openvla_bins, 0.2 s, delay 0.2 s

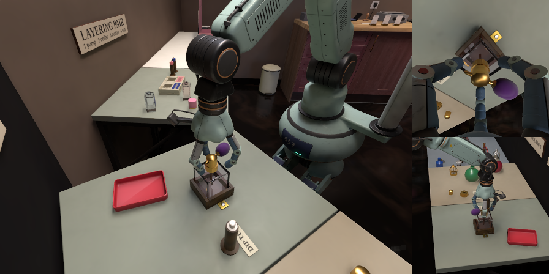R 15 61 518, 1 80 60, 65 -46 61, 63, tips 0 -39 146, 34 20 147, -35 20 146. Base. Camera 473, 0 -80 -59

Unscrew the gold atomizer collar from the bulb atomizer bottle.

128 128 129 128 128 128 49 128 134 128 123 125 128 133 125 128 128 128 128
